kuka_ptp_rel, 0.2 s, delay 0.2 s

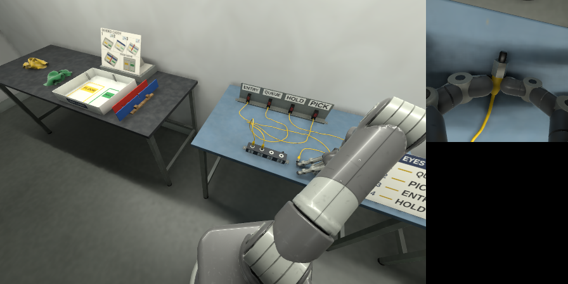R joints 55 54 3 86 -17 58 -137, 411 -456 4, -8 14 -99, 35 93 11, 7, tips 0 -17 157, 30 122 159, 0 14 159, -30 119 162. Torso joints 829. Base. Camera 16 149 833, 63 -6 -77, -10 -100 0

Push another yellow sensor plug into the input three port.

PTP_REL {A1 -0.04, A2 -0.40, A3 0.01, A4 0.07, A5 -0.09, A6 0.37, A7 -0.08}
GRIP(0.0)
SET_thumb({thumb_x 0.0, thumb_y 2.6, thumb_z -0.2})
SET_index({index_x 0.0, index_y -4.9, index_z 4.0})
SET_middle({middle_x 0.0, middle_y -1.0, middle_z 1.3})
SET_ring({ring_x 0.0, ring_y -2.9, ring_z 2.0})
